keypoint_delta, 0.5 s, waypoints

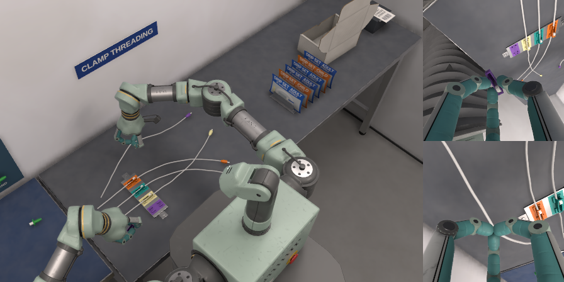R -265 1289 931, -9 99 -7, -31 -10 -95, 2, tips 0 -9 132, 8 4 131, -7 5 132. L -214 1199 566, 38 85 36, -69 0 73, 10, tips 0 14 147, 10 -8 145, -10 -7 146. Base. Camera 1368, 1 81 59, 100 -2 0

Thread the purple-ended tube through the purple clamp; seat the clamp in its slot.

R560434464469494466472489475t500502499i498499499m502498499 L500500500506500493493500507t500495498i499503499m501502499 B500500500
